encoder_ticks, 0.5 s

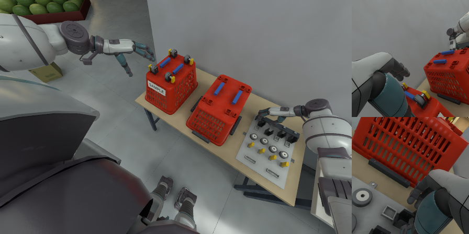R joints 52 34 -33 53 82 -80 -86, 738 -352 77, -2 0 -100, 13 99 0, 50, tips 21 23 153, 30 93 154, 6 93 154. L joints 84 105 -89 123 141 -25 -63, 481 430 417, 31 -29 -91, -68 60 -42, 119, tips 21 14 152, 30 -130 154, 6 -130 154. Torso joints 553. Base. Camera 107 31 809, 43 23 -87, 47 -88 0
2638,2430,1670,2656,2986,1139,1074,50,21,23,153,30,93,154,6,93,154,3000,3240,1037,3447,3648,1762,1328,119,21,14,152,30,-130,154,6,-130,154,553,0,0,2048

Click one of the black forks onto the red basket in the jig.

2637,2409,1669,2610,2978,1162,1035,50,21,23,153,30,93,154,6,93,154,3000,3240,1037,3447,3648,1762,1328,119,21,14,152,30,-130,154,6,-130,154,553,0,0,2048
